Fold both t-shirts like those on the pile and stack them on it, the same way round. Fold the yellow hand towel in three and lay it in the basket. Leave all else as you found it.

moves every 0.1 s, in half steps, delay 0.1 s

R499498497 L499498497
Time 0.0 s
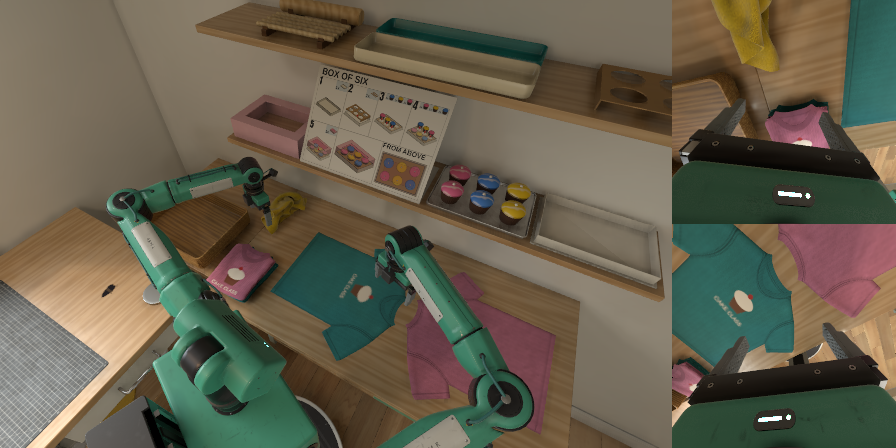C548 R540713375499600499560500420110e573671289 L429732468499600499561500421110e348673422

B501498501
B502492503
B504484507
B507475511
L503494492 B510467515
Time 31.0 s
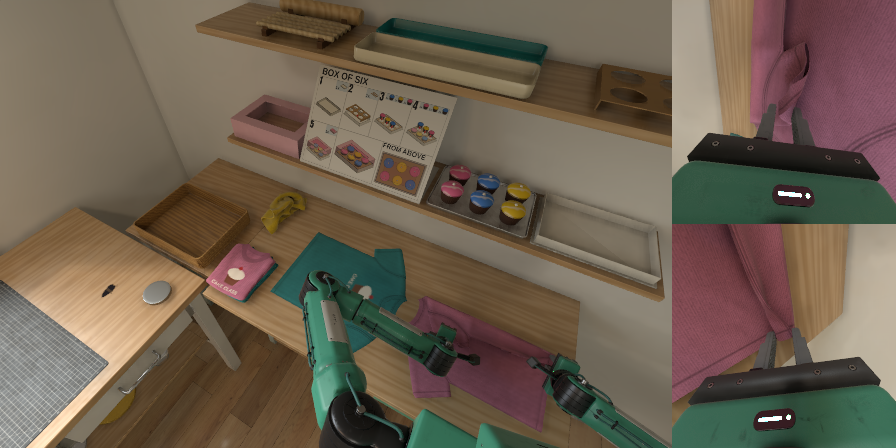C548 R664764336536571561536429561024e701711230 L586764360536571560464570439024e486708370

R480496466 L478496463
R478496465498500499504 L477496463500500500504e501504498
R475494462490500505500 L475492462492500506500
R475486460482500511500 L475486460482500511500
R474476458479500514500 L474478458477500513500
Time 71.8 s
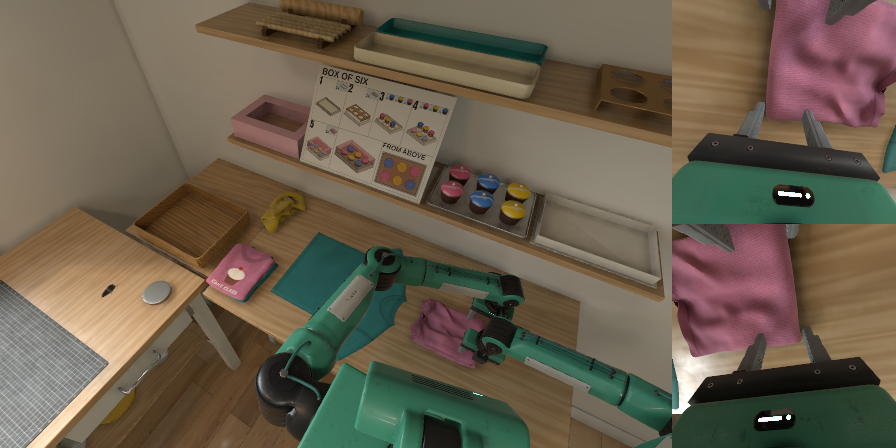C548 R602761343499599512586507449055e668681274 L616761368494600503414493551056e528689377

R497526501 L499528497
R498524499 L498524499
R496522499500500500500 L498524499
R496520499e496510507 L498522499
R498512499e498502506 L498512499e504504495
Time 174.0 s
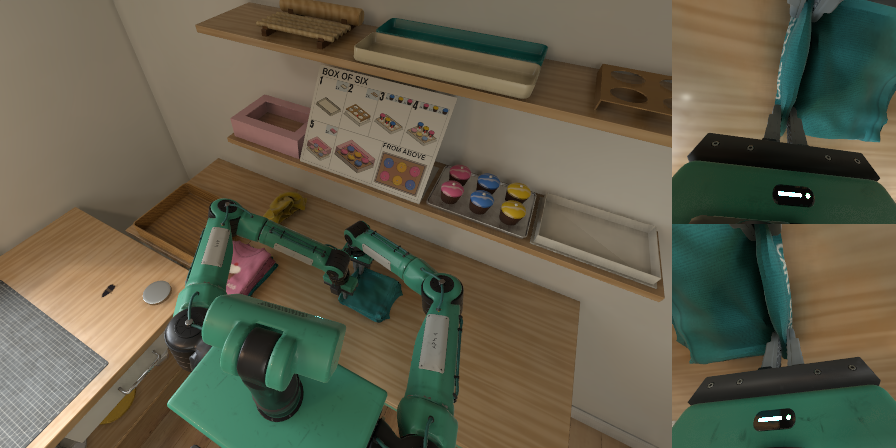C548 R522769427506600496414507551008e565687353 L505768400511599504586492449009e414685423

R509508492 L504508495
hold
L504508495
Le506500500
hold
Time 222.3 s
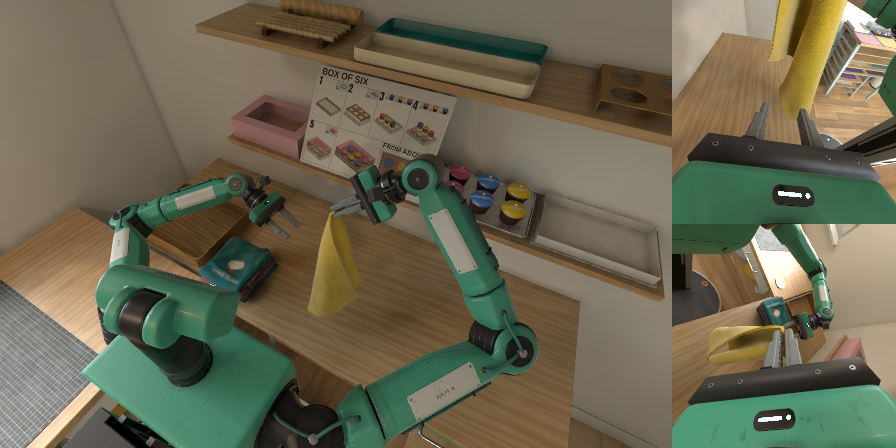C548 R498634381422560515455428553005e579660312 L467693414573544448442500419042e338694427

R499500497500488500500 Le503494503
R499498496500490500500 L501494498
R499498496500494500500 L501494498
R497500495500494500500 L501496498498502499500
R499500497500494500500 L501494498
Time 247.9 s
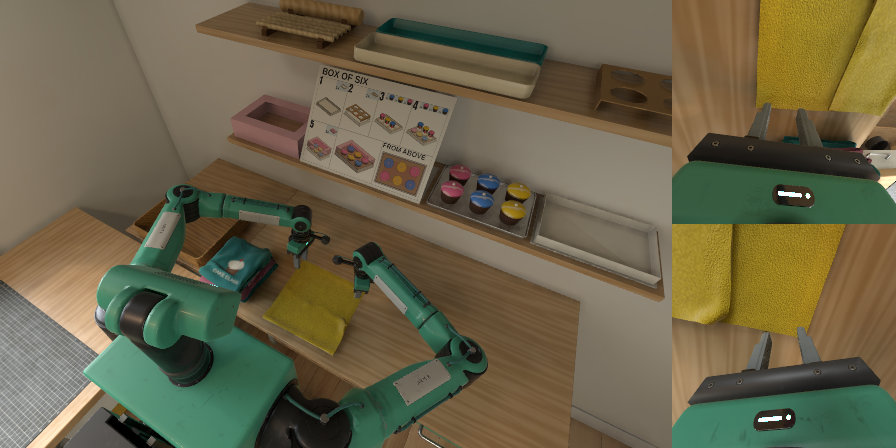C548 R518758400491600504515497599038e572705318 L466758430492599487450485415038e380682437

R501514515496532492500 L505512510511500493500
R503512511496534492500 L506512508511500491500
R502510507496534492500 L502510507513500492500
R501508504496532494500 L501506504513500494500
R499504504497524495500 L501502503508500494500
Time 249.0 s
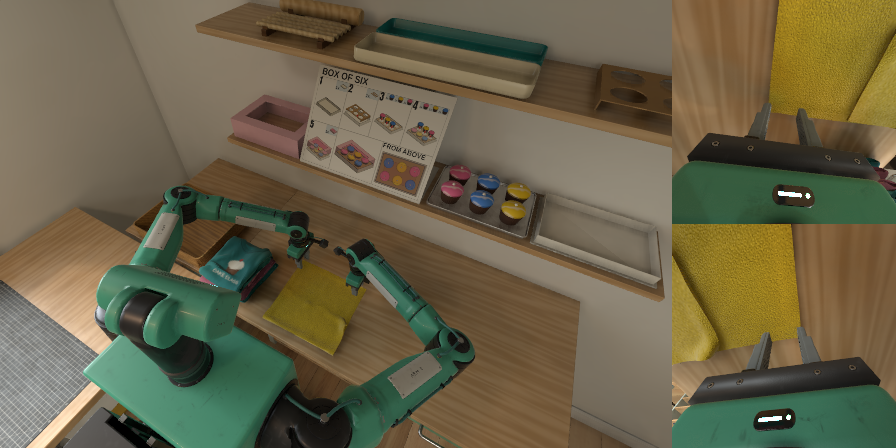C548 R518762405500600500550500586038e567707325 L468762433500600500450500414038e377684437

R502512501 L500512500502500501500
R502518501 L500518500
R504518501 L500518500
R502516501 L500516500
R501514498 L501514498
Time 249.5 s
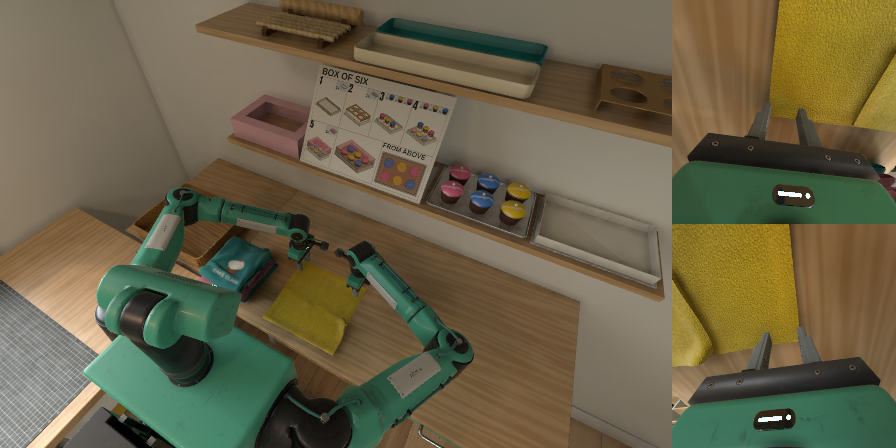C548 R519766405500600500550500586038e567709325 L468766434500600500450500414038e378685437

R501514498 L501512498
R501512498 L499512497
R498508499e496498505 L499508497
R498504499 L499506497
hold
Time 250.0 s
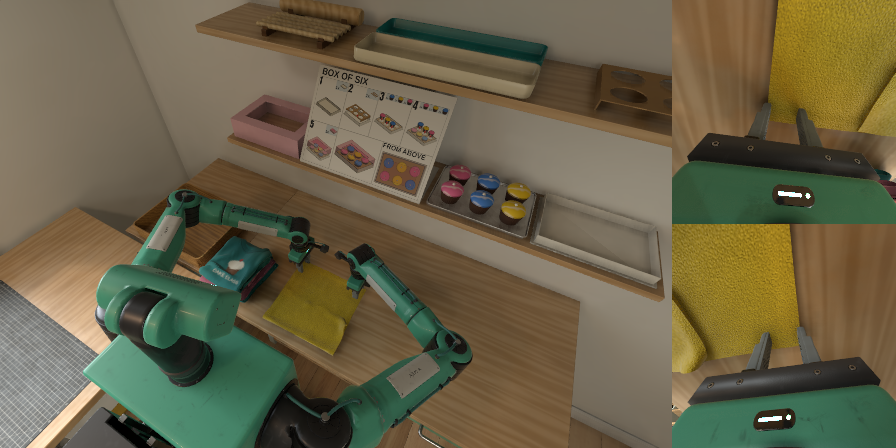C548 R519770405500600500550500586038e566710324 L468769434500600500450500414038e379687436

R499502497
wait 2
R499502497 L500502500
R499504497500500500492 L499504497500500500492
hold
R497504495500500500496 L497504495500500500490
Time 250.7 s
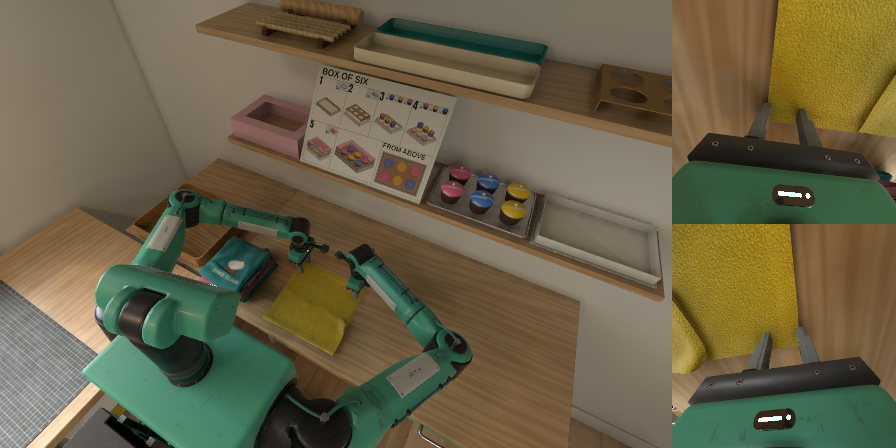C548 R519770405500600500550500586031e566709324 L468770434500600500449500414035e379687436

L497504495
R496504492500500500493 L496502494500500500495
R496504492 L496502492
R496504492500500500496 L496504494500500500495
R496504492 L496504492
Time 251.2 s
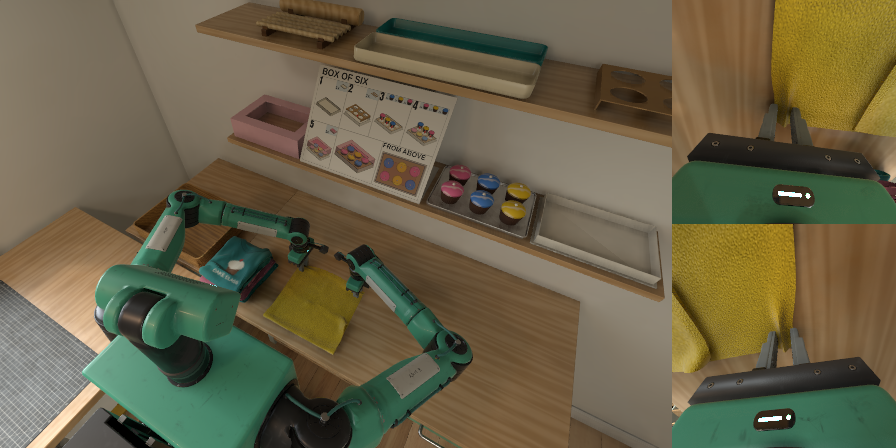C548 R519770404500600500550500587019e567710324 L468770433500600500449500414020e378687436

R496504492500500500495 L494504494500500500495
R496504492 L494504492
R496504492500500500497 L496504494500500500497
R497504491 L494504492
R497504491
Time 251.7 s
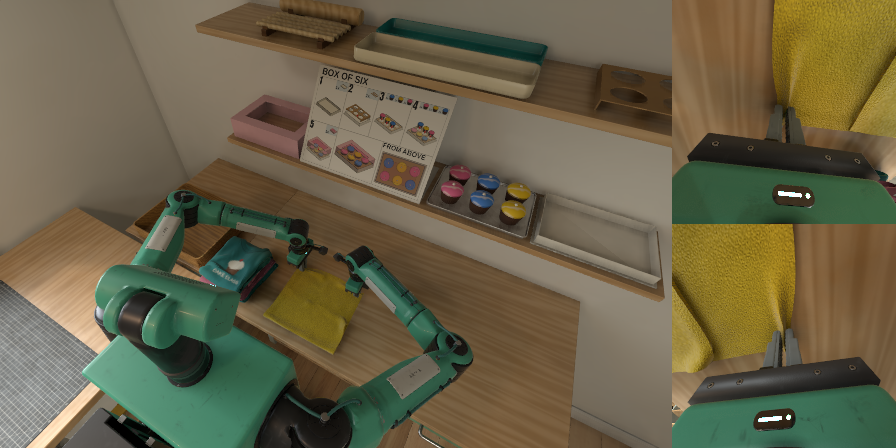C548 R518770403500600501550500586006e567710323 L467770432500600500449500414006e378688436

R496504492 L494504492
R496504492
L496504494
hold
hold
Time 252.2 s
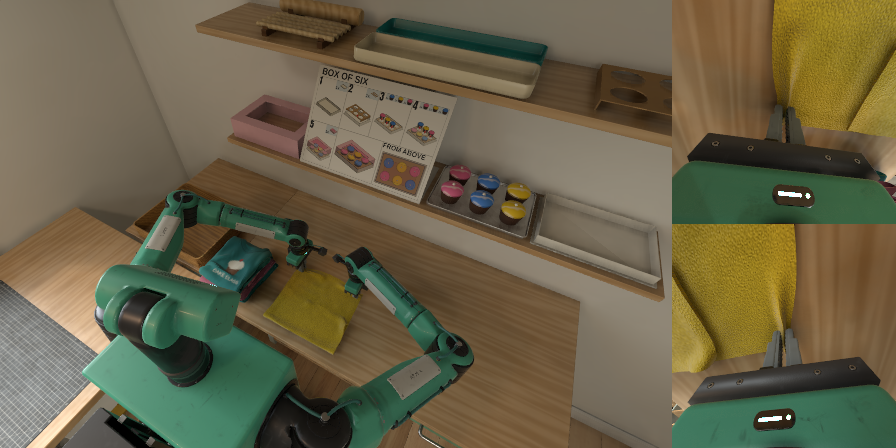C548 R517770402500600501550499587006e567710323 L467770431500600500449500414006e377688436

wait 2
R499496496501500498500 L495494496503500499500
R498486493505502497500 L495486496505500497500
R498478493508502496500 L496478494508500496500
R498472493508500496495 L496472492508500496500
R495470490506500496500 L497468491508500496500e495478503
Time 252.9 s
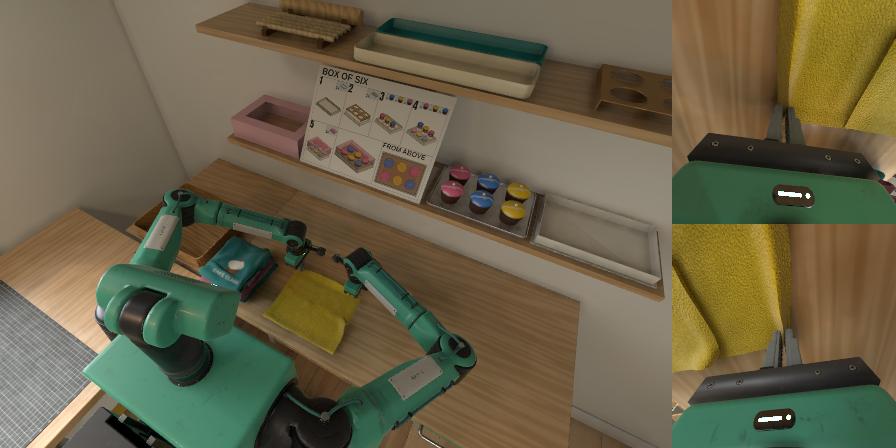C548 R517767402502600504551495586005e568709322 L466767430502600504449505414006e376686436

R494468487506500494500 L493466489508498496500
R490464484508500494500 L490464484508500494500
R488462479510500495500 L489464477508500494500
R485462470508500494500 L485462470508500494500
R480462464508500494500 L480460464508500494500
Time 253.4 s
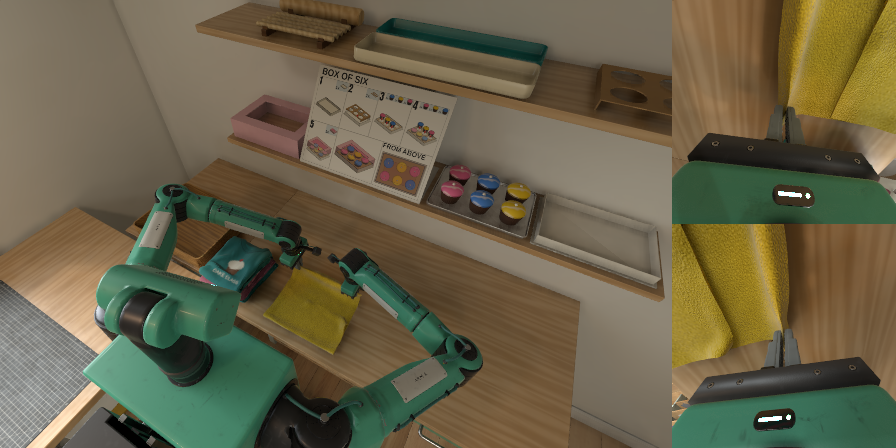C548 R515758398506599511550487585004e570707320 L464758426507599511450513414005e372681437

R477464456510500495500 L477464456510500495500
R472468451510500495500 L472468451510500495500
R470474444511500493500e509490486 L470474444510500495500
R469482441511500493500 L467480441510500495500
R468490439511500493500 L466492438510500495500
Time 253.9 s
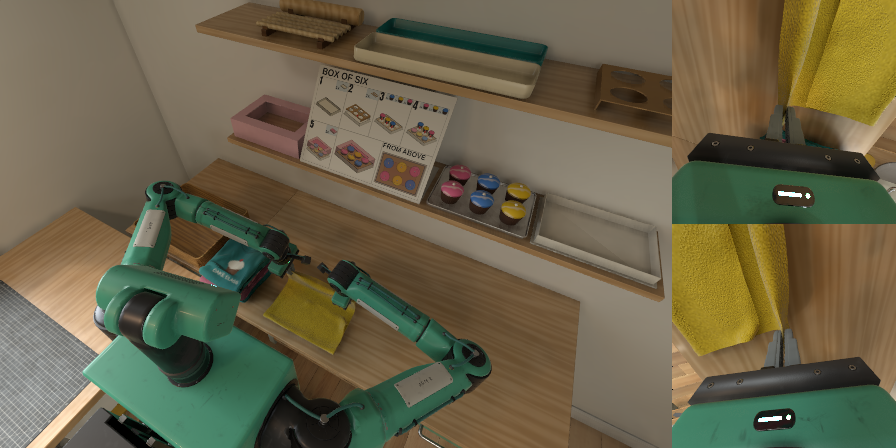C548 R509750386512597520549477584004e573704316 L458750414511597520451523416005e367678436

R466500438508500494500 L468500439508500494495e498504499
R468508443508500494500 L469508441508500494500
R471514448508500494500 L471514446508500494500
R475520454508500494500 L475522454508500494500
R479524461508500496500 L480524460508500494500
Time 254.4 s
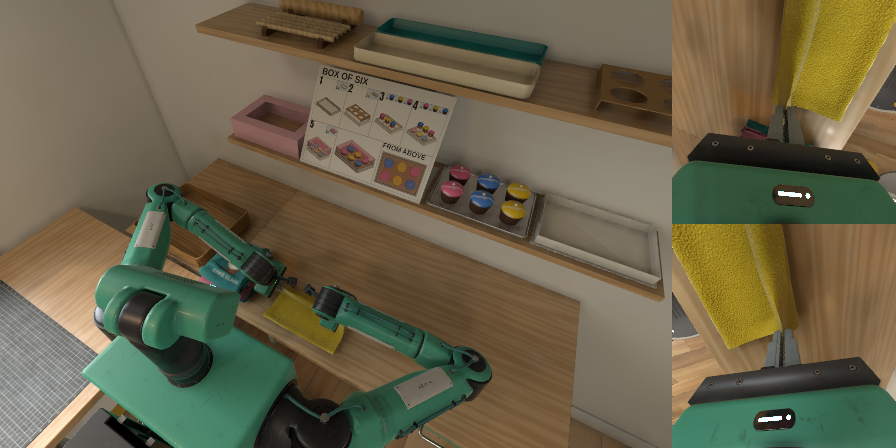C548 R501752371516595528548468582004e574707312 L450751400516595528452532418004e366680436

R483526469508500496500 L484526467508500496500
R487526475508500496500 L487526475508500496500
R489524482506500496500 L491526482508500496500
R492522487505500497500 L492524487505500497500
R494520492505500497500 L495520490505500497500
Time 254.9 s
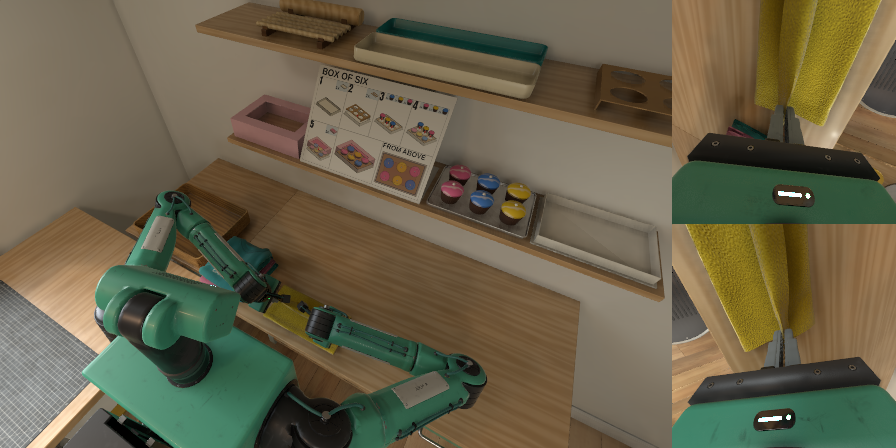C548 R498758365520592533547461580004e572713310 L447758393520592534454539420004e369688436

R496520492505500497500 L496520492505500497500
R497518495505500497500 L497518495505500497500
R497514497 L497516497
R499508497503500499500 L498508499503500499500
L498502499
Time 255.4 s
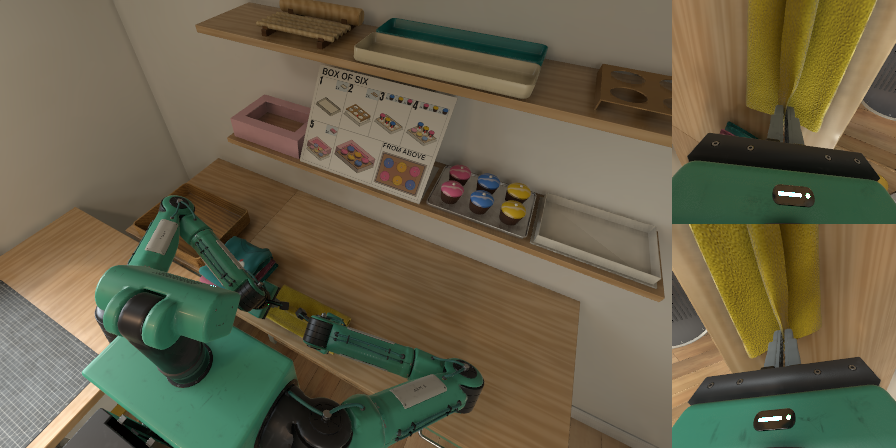C548 R497763364521591536546458578004e571716308 L446763391521591536454542422004e370692435

hold
hold
R501498503496500501510 L502498501497500501510e499488504
R503498505492500504518 L505496504492500504518
R504496508492500506500 L506496508490500505500
R506498508492500506511 L504498508490500505511
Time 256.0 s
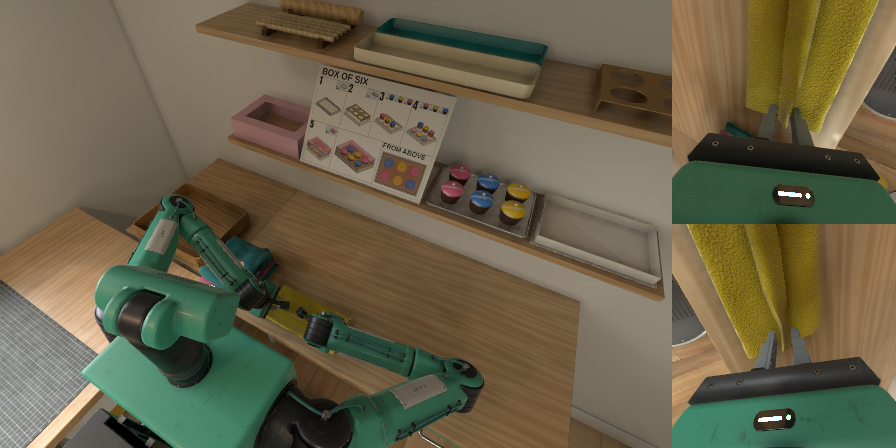C548 R497763364520592534547461579022e572716309 L446763392520592534454540421022e370691435

R506496508492500506500 L504498508492500506500
R504496508490500505511 L506496508492500506511
R504498506490500505500 L504496506492500506500
R501498504492500506500 L503498503490500505500
hold
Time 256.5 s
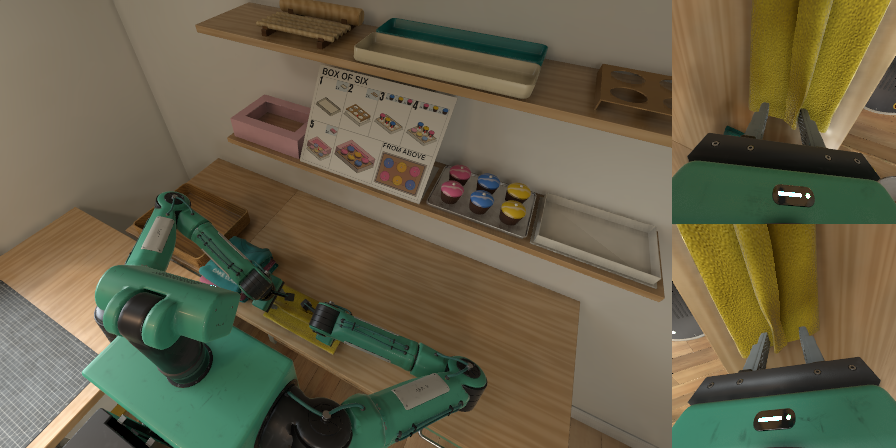C548 R499763367515595526548470582044e572714309 L448763395515595526452531418044e369688436

hold
R499498497 L499498497
hold
R499500497497500501500
R496500499492500504500 L502500494492500504500
R491502501485500508500 L505504491484500510500
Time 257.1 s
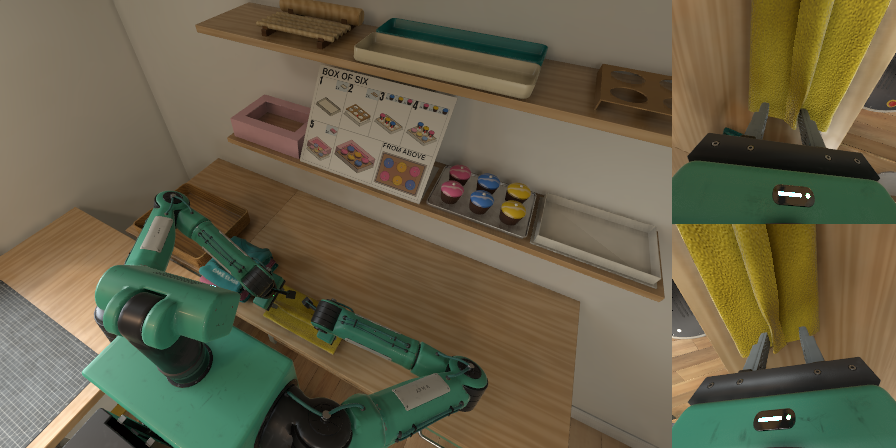C548 R499763367514596523549473583044e573713309 L448763395514596524452528417044e368688436

R487502502482500511500 L508506488481500513500
R485504499481500513500 L509506484481500513500
R484504499481500513500 L510504482482500511500
R480504496481500513500e494498517 L508504482482500511500
R480504496482498511500e492500518 L505504478482500511500
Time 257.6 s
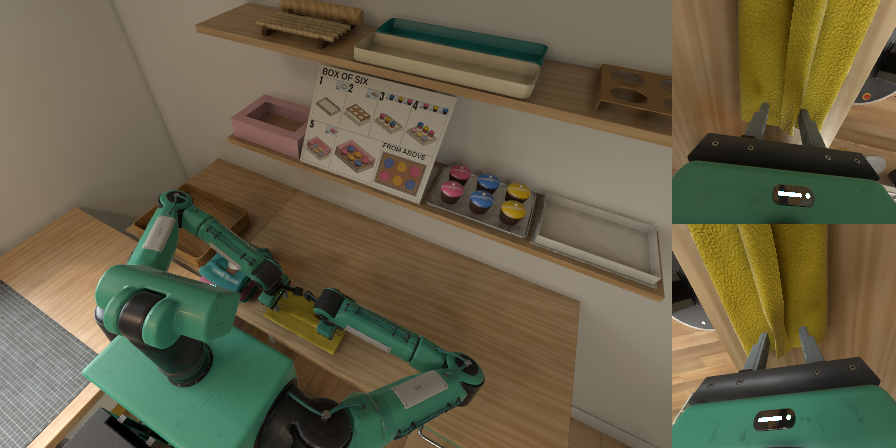C548 R496764367505600508551491586044e571714312 L450764392505600508450510414044e372688436

R480504496482498509500 L505504478482500511500
R479504493484500510500 L503502480484500510500
R480502489484502510500 L499500478484500510500
R484500486489500507500 L494500479489500507500
R486500485494500504500 L492500480492500504500e506496500
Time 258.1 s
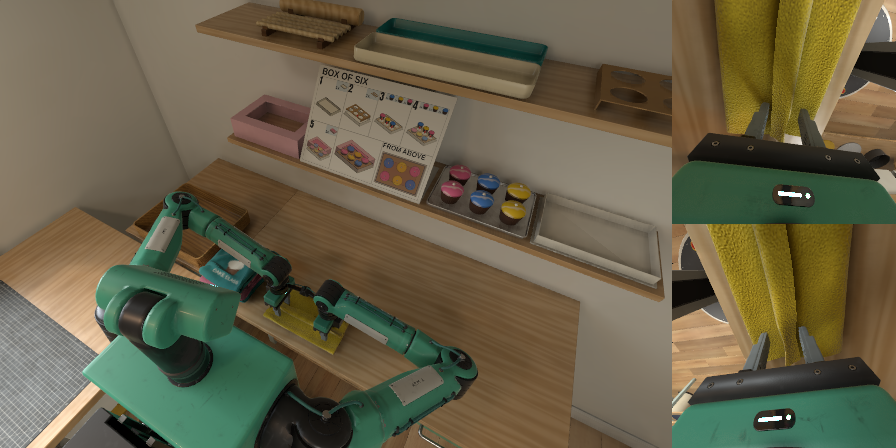C548 R491765366496600492551509586044e569715316 L451765387496600493450492414044e375689436

R487500483497500501500 L489498482e502494501
R489498482497500501500 L489496482497500501500e500500500
R487498481497500501500 L490498480497500501500
R487498481497500503500 L490498480497500503500
R487498481 L490498480497500503500
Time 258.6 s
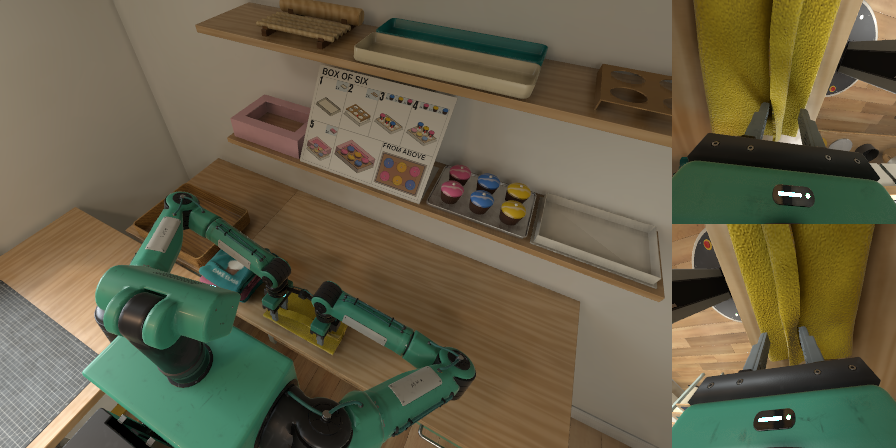C548 R488765362493599489550513585044e568717316 L449765382493599488450487414044e376689436

R488498479496500501500 L490498480
R488498479496500501500 L490498480497500501500
R488498479497500503500 L487498481496500501500
R488498479497500503500 L487498481496500501500
R488498479 L486498479497500501500
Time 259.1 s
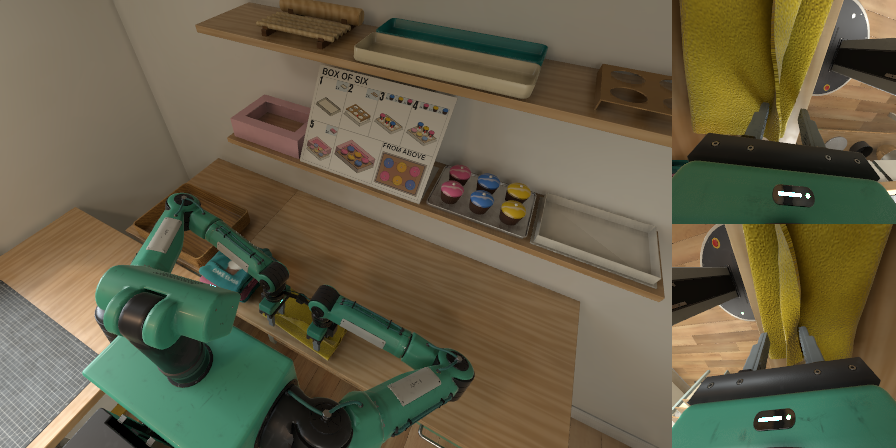C548 R485765357491599486550517585044e568718315 L447765378492599486451483415044e376690436

R486498479 L487498477
R487498477497500501500 L487498477497500501500
R487498477 L487498477497500503500
R488498479497500501500 L488498479
R490498484 L490498484
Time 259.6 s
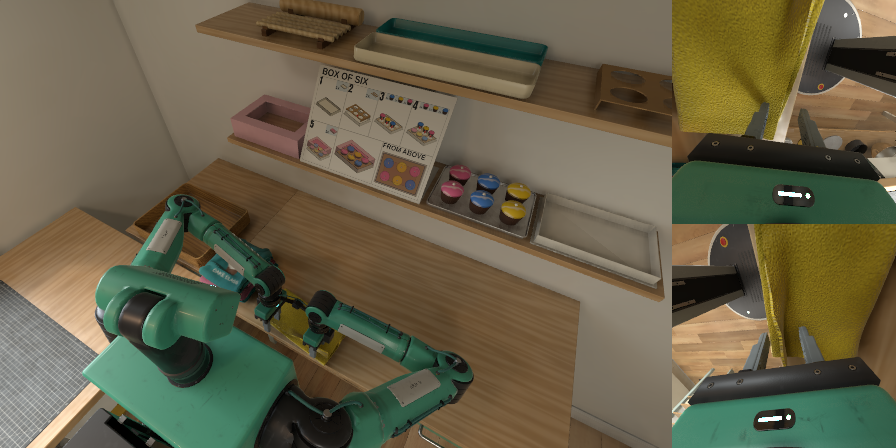C548 R482765352490598483550519585044e567719314 L444765372490598483451481415044e376692436

R493498489497500501500 L493498489497500501500
R496498494 L496498492
R497498497
L499498497
hold
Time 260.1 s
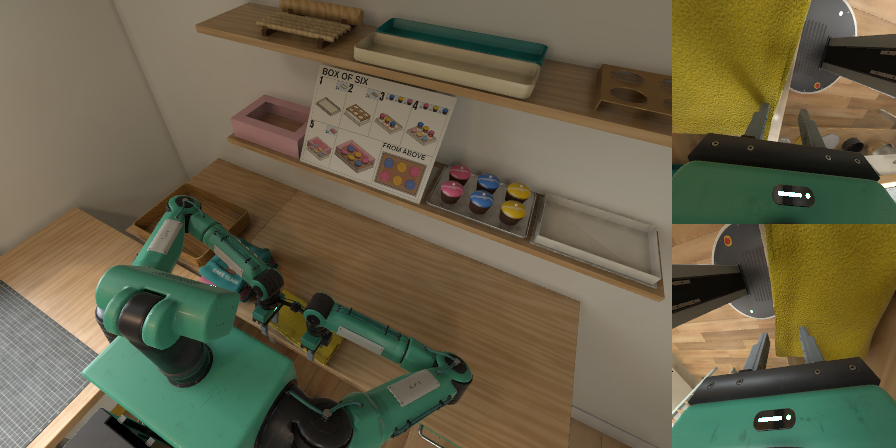C548 R480765349490598482550521584044e567720314 L442765370489598482451479415044e376693435

hold
R500498500 L500498500 B499500500
R503498503 L503498503 B498500500
R504498506 L504498506 B496500500
R506498508 L506500508 B494501500
R509498511 L509500511 B492501499
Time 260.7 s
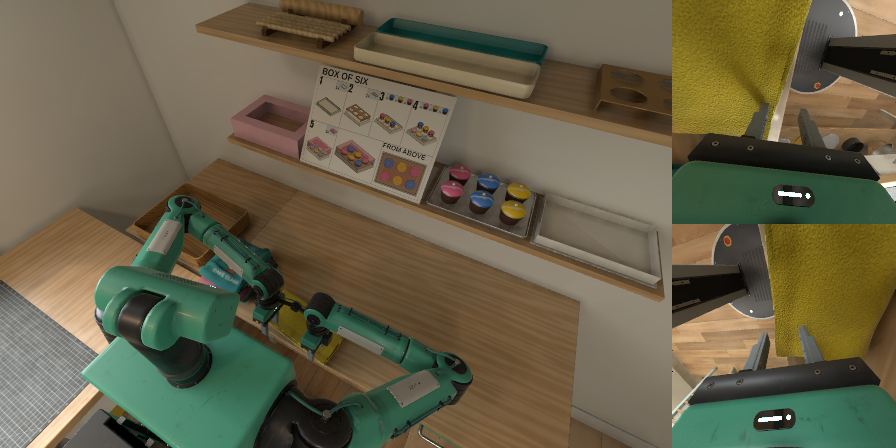C548 R481765350489598482550521584044e567720314 L442764370489598482451479415044e376692435

R510498514 L510498514 B490501499
R511500516 L511498516 B489501500
R513500517 L513498517 B488501500
R515498520 L515498520 B487501500
R518498523 L516498522 B485502499
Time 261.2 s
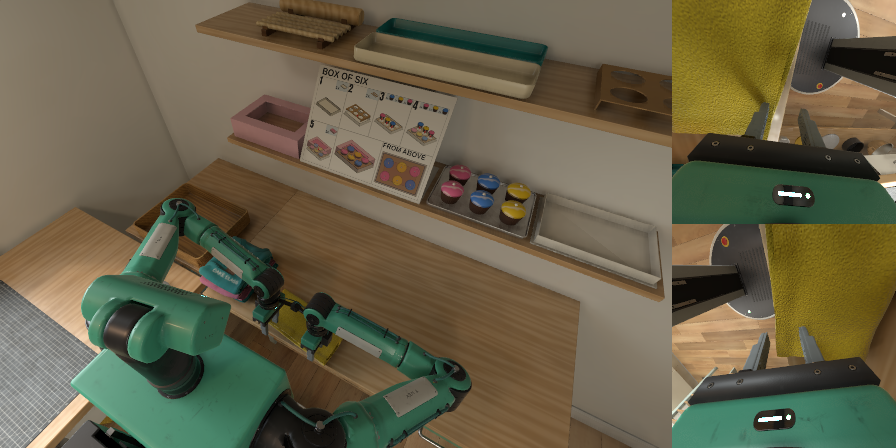C548 R480765349489598482550521584044e564719309 L442764370489598482451479416044e373692431

R518498523 L517498525 B484502499
R517498525 L517498525e506488502 B484502499
R519498525 L519500525 B483501500
R521500526 L521500526 B483501500
R519500525 L519498525 B483501500
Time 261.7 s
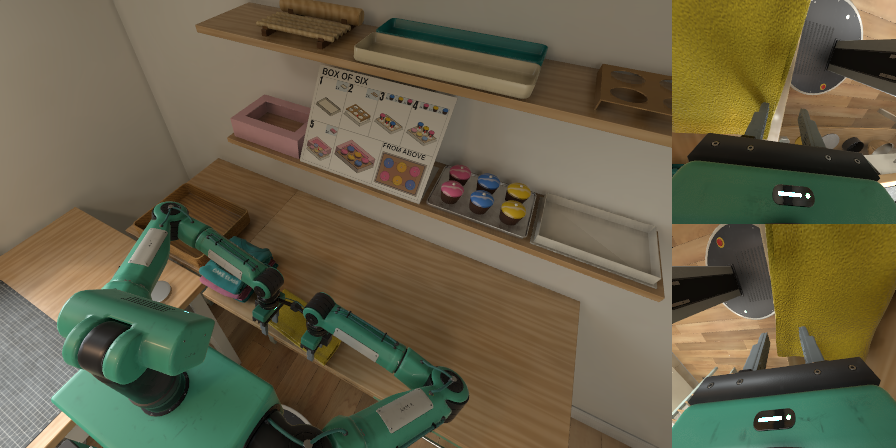C548 R480765349489598482550521584044e560717303 L442764370489598482451479416044e370690425

R518498527 L519496525 B483502500
R518498527 L519498525 B483502499
R517498525 L517498525 B483502499
R516498522 L518498523 B484502500
R516498522 L516500522 B485501500
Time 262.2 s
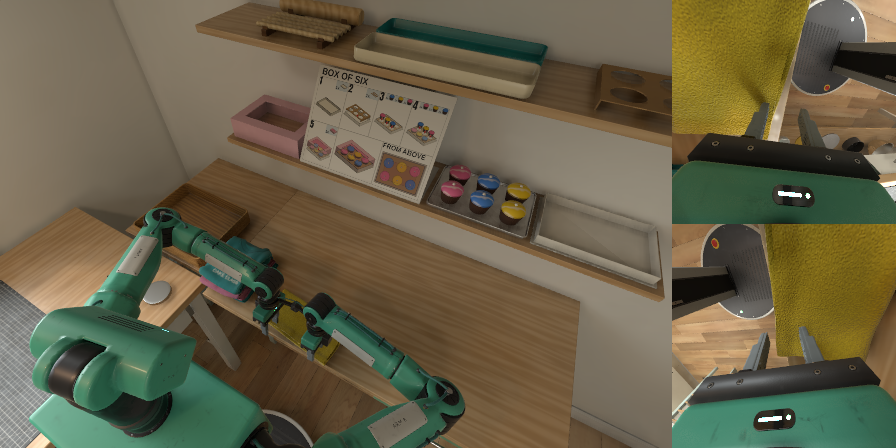C548 R481765349489598482550521584044e555715297 L443764370489598482450479416044e366689418

R516498522 L515500520 B487501500
R515498520 L515498520 B488501499
R513498517 L513498517 B489501500
R510498514 L510498514 B490501500
R509498511 L509498511 B491501500
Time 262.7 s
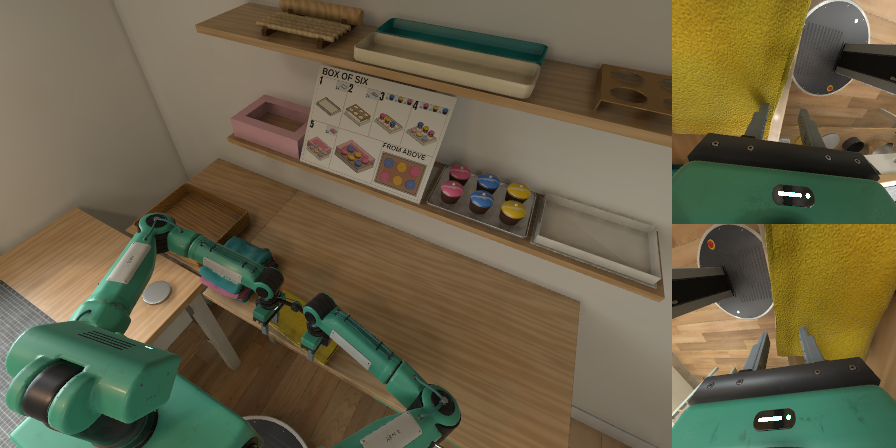C548 R481765349489598482550521584044e551714292 L443765370489598482450479416044e364689412

R506498508 L508498509 B493501499
R504498506 L504498506 B495500500
R503500503
B499500500
L500500500
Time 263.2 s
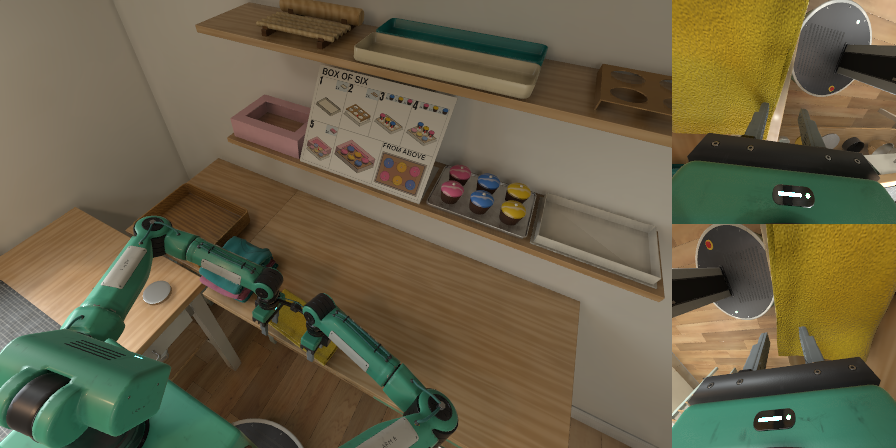C548 R481765349489598482550521584044e549713290 L442764370489598482450479416044e363689409

hold
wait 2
L499498497
hold
hold
R497492497510500495500 L500494500511500493504
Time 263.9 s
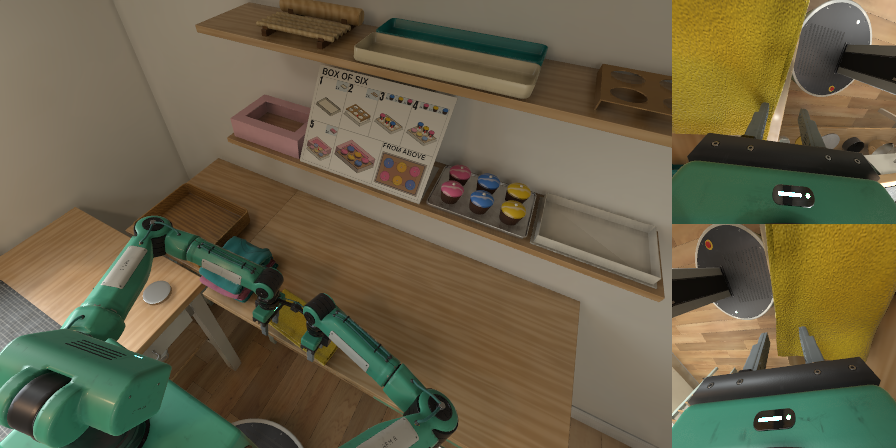C548 R481765349489598482550521584044e549713290 L443764370489598482450479416044e363689409

R496486494521498488503 L499488502519500487509
R496484494524498485500 L499486504524500485500
R496486494524500485500 L499488504526500485505
R497492497526500485500 L501494504526500485500
R499498497527500484503 L501500504527500484507
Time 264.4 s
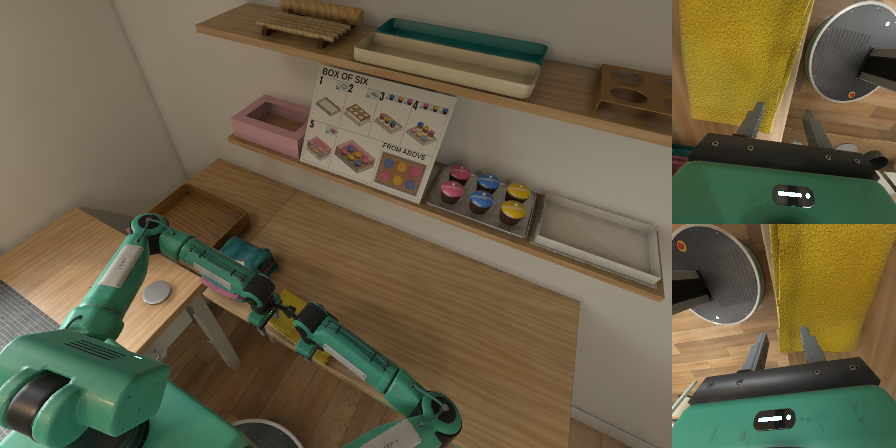C548 R480762348500600500551500586047e551712289 L443762371500600500449500414058e361686410

R500502500527500484500 L501506504527500484500
R498504499529500482503 L501508504529500482508
R498508499531500483500 L501512504532500481500
R498510499532500481503 L501512504532498479508e507514498
R500510500532500479500 L501516504532498481500
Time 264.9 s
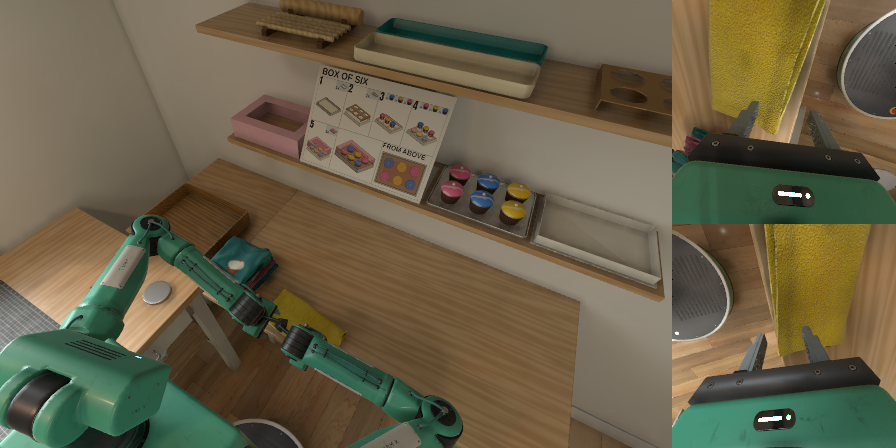C548 R480763349515596526548471582056e551713286 L443765373515595526452530418080e361688410

R498510499532500479500 L498516506532500481506
R498510499529500482500 L497518503531500483500
R496510499526500485503 L497514501527500484503
R498508499521500488500 L498512499521500488500
R498508499516500490500e496506501 L498510499516500490500
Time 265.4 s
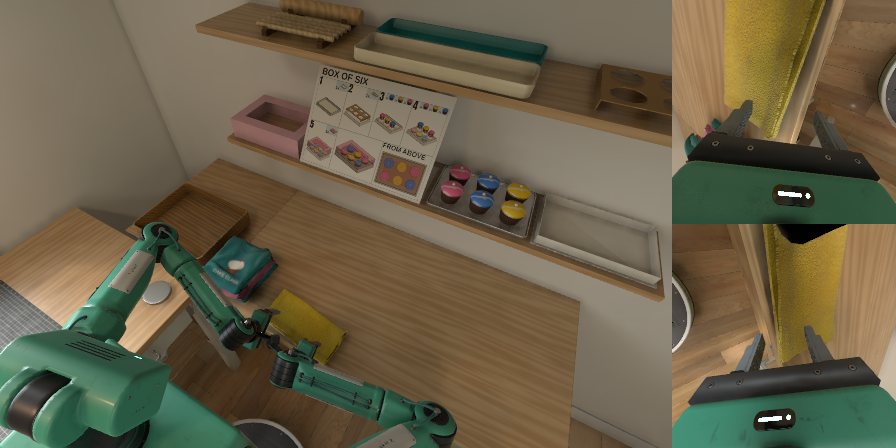C548 R480766349529582549542443571059e549718285 L443769374529582549459557429090e363695408

R498508499510500495500 L498510499510500495500
R498508499505500497500 L497510501506500496500
R501510498503500497500 L498510499503500497500
R501514498503500497500 L498512499503500499500
R500516500 L501512498503500499500
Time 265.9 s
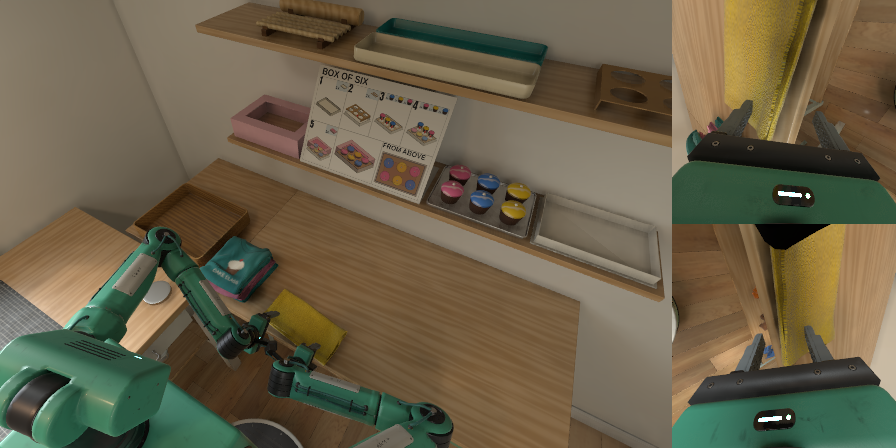C548 R480769349532577555539436567059e548720285 L443772374532577555461563433090e364699407

R498514499 L500514500
R498508499
R499502497502500501500 L498502499
hold
hold
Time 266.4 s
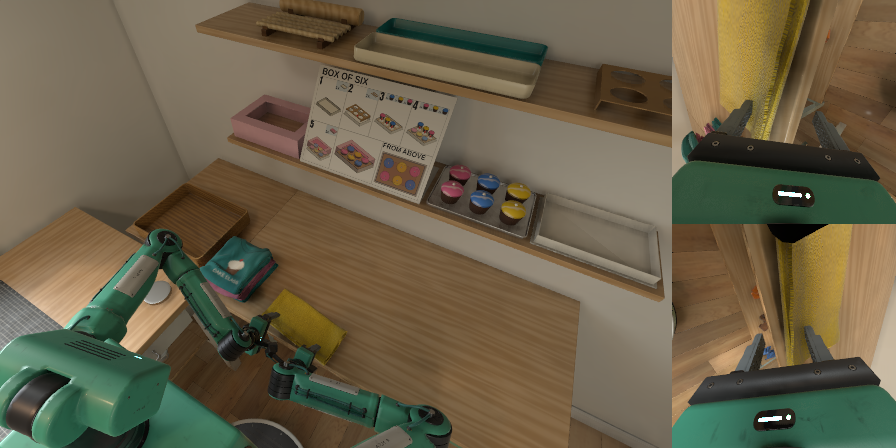C548 R480772349532577556539436566059e548722284 L443774374533577555461564434090e364701407

R498500499500500500497 L499500497500500500496
R499500497 L497500495500500500491
R497500497 L496498494
R497500495500500500495 L496498492500500500495
R497498495 L496498494
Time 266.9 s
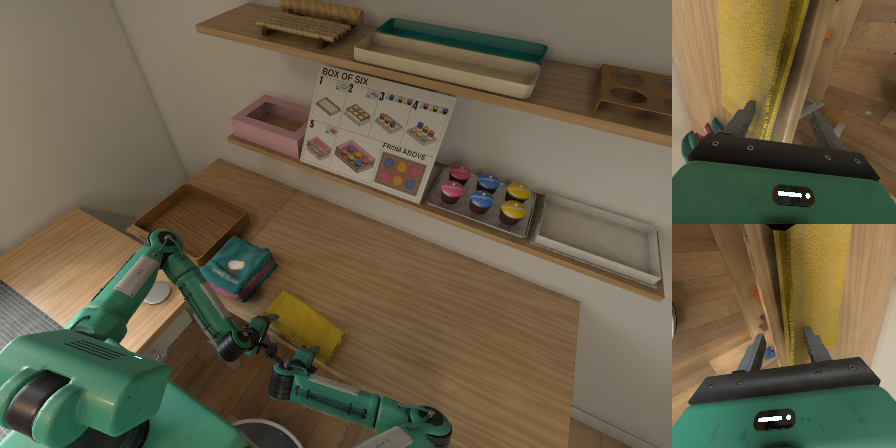C548 R479772349532576556539436566051e548722284 L442774374533576555462564434076e364701407

R497498495500500500497 L496496494500500500495
R497498497 L496496494
R497498497 L496496494
L497498495
R499498497
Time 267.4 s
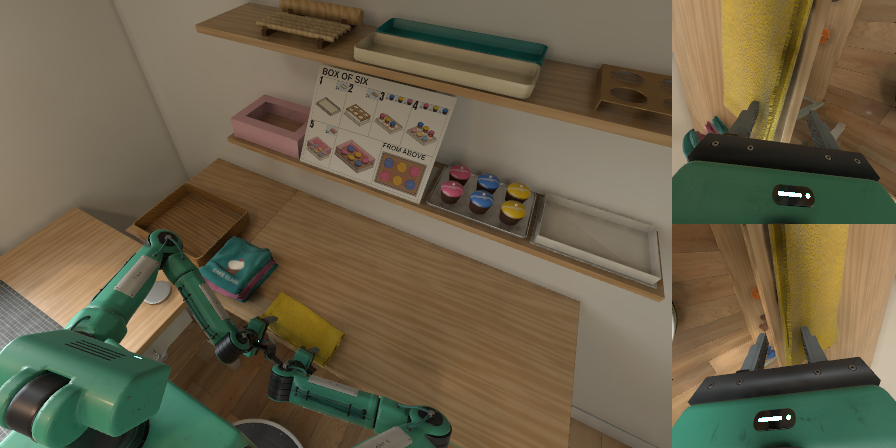C548 R479772348532576556539435566049e548722284 L442773372533576556462565434071e364701407

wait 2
R499498497500500500497 L499496497500500500493
R499498497500500500495 L497494495500500500488
R497496497 L496494492
R497496495498500499497 L496496492499500502494
L496496494e506492502
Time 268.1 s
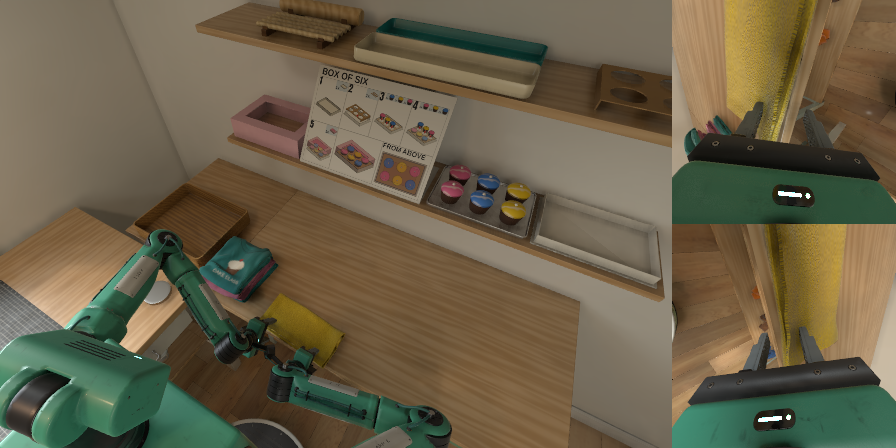C548 R479771348532576556539435566044e548722284 L441773372533576556462565434060e365701407

R499498497 L496496494500500500494
R499498497 L496496494
R497498497500500500495 L496496494500500500493
R497498497 L496496494
R497498495500500500497 L496496492499500502494
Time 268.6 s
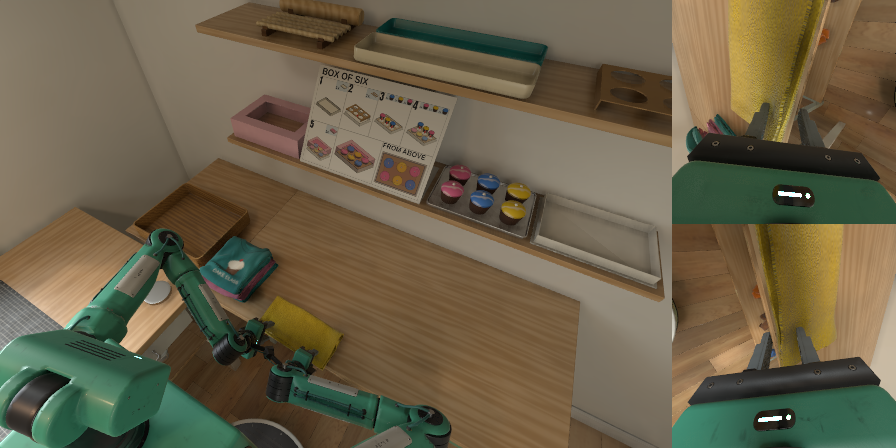C548 R479771347533577555538436566036e548722284 L441772371533576556462565434042e365700407

L496496492
R497498497 L496496492500500500494
R497496497 L496496494
R497496497500500500491 L496496494498500499490
R499496496 L495494496497500501490
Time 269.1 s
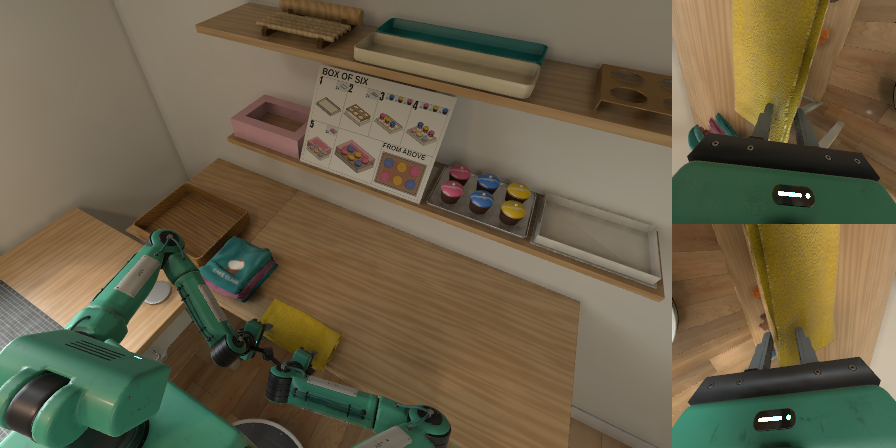C548 R478770347533577555538436566033e547722284 L440770369533576556462565434031e366701407

R497494495500500500490 L495496496499500502495
R497494495 L497494497
R497496497500500500494 L497494495500500500490
R497494497 L497492495500500500490
R497494495500500500493 L497494495
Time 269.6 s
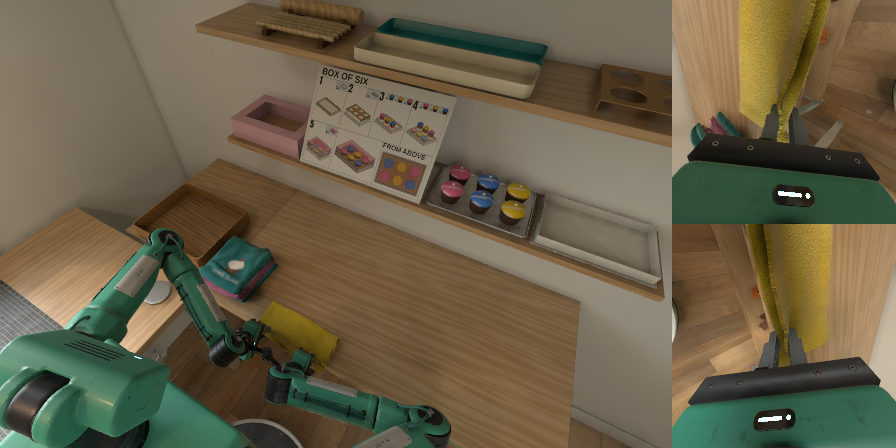C548 R478769346533576556538435566015e547722284 L440769369533576556461565434015e366700407

R497494495 L497494497
R497494495497500501494 L497494497498500499493
R497492497497500501494 L497492497
R497492497500500500494 L499492497500500500493
L499496497502500501493
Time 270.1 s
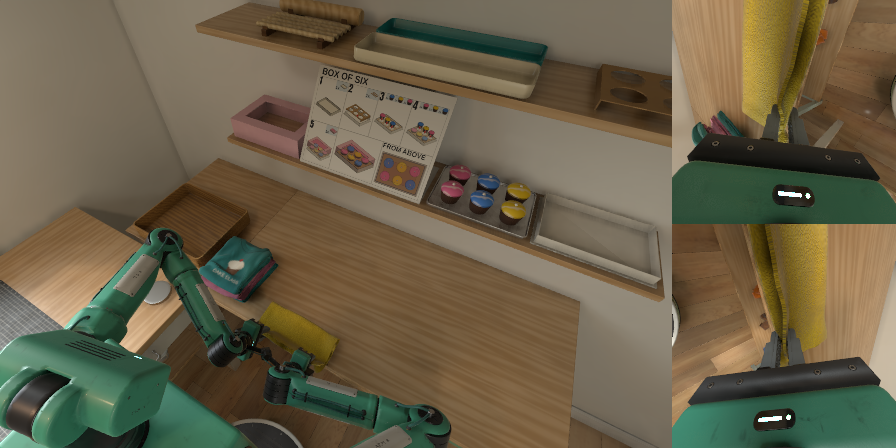C548 R478768345532577555539436566011e547722284 L439768368533577555461564434013e365700407

L499498497500500500495
L499498497500500500495
L498498499500500500495
hold
hold
hold
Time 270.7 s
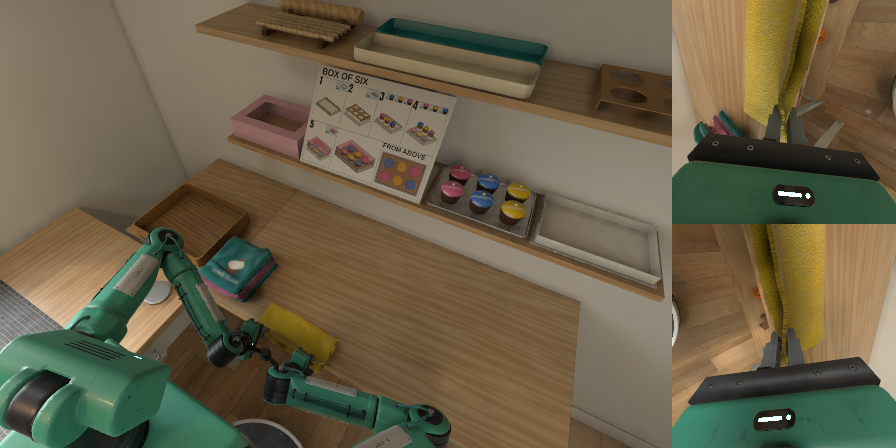C548 R477767345532576556539436566010e547722284 L439767368533576556461565434009e366700407

R502490501 L502490501
R503480503497500501500 L503480503497500501500
R504472508 L504472508
R505466510496500501500 L505466510495500503500
R508460513495500503500e510470514 L506460513495500503500e493460508
R510456516495500503500 L508456515494500504500
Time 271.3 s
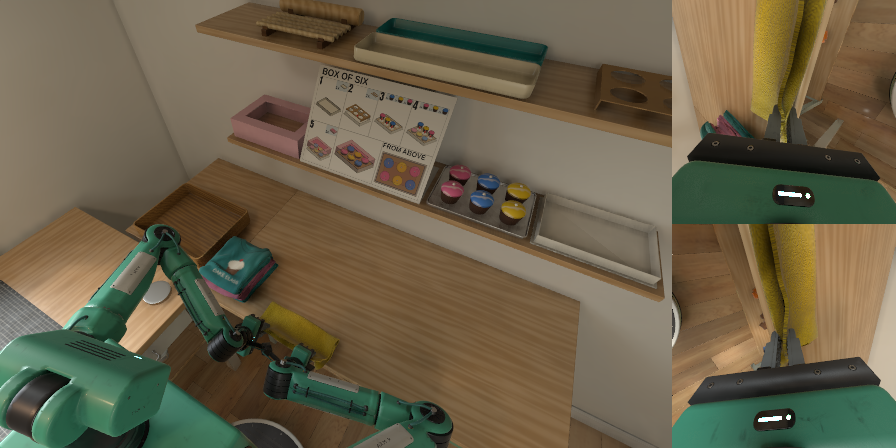C548 R478762347532578554540437567010e548720286 L440762370532578554461563433009e364696408

R511454518492500504500 L510452520492500504500
R510448522490498505500 L511446525490500505500
R511440529487498506500 L511440529489500507500
R512436534487500506500 L510436533487500508500
R513436536487500506500 L512436534487500508500
